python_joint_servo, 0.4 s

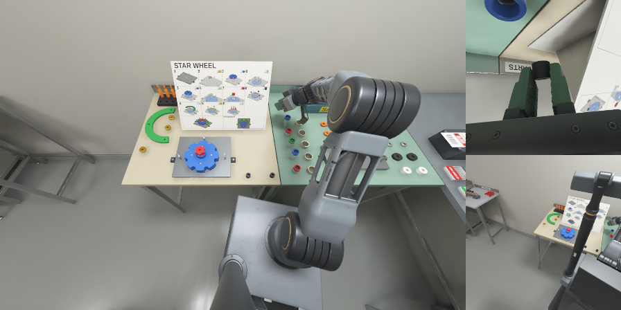R joints 2 33 95 53 41 83, 614 83 111, 36 51 -78, -84 54 -3, 19. Torso joints 478. Base. Head 12 60. Camera 5 180 638, 49 10 -87, 21 -98 0
arm.servo_j([0.027, 0.568, 1.665, 0.917, 0.718, 1.452])
arm.gripper.move(0.019)
torso.move(0.478)
base.move(0.000, 0.000, 0.000)
head.move(0.210, 1.049)

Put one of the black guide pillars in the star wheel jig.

arm.servo_j([-0.029, 0.372, 2.006, 1.088, 0.704, 1.136])
arm.gripper.move(0.000)
